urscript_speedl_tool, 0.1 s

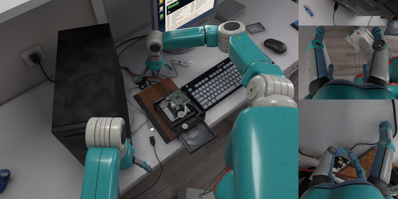R -36 918 717, -6 100 -1, 44 1 -90, 1, tips 0 -8 120, 85 0 116, 0 7 120, -86 0 117. L -117 661 205, 0 100 0, 16 0 99, 126, tips 0 73 123, 73 0 123, 0 -73 123, -73 0 123. Camera 937, -6 84 53, 100 7 0

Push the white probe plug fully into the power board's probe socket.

speedl(in_tool([-0.032, 0.003, -0.001, -0.06, 0.05, 0.20]), a=5) # right
rq_move(255) # right
set_thumb([0.000, -0.035, 0.017]) # right
set_index([0.064, 0.000, -0.040]) # right
set_middle([0.000, 0.044, 0.023]) # right
set_ring([-0.027, 0.000, -0.020]) # right
speedl(in_tool([0.000, 0.000, 0.000, 0.00, 0.00, 0.00]), a=5) # left
rq_move(0) # left
set_thumb([0.000, 0.000, 0.000]) # left
set_index([0.000, 0.000, 0.000]) # left
set_middle([0.000, 0.000, 0.000]) # left
set_ring([0.000, 0.000, 0.000]) # left
